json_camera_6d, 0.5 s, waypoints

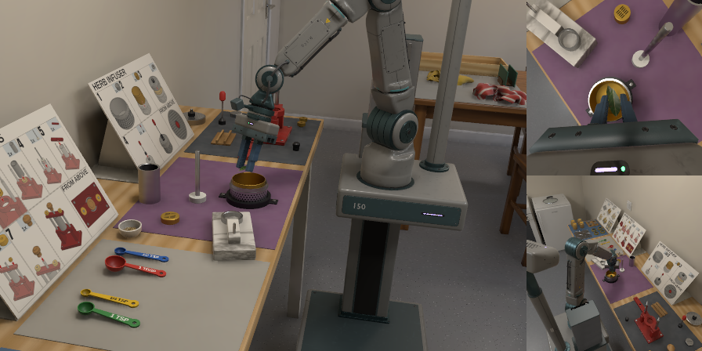R -45 -26 1490, -27 95 12, -76 -29 59, 21. Base. Camera 651, 4 -92 -39
{"arm": {"position": [-0.045, -0.026, 1.490], "rotation": [-0.594, -0.071, -0.801, -0.756, -0.290, 0.587], "gripper": 0.021}, "base": [0.000, 0.000, 0.000]}

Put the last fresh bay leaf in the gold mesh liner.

{"arm": {"position": [-0.043, -0.021, 1.478], "rotation": [-0.573, -0.067, -0.817, -0.774, -0.284, 0.566], "gripper": 0.020}, "base": [0.000, 0.000, -0.001]}
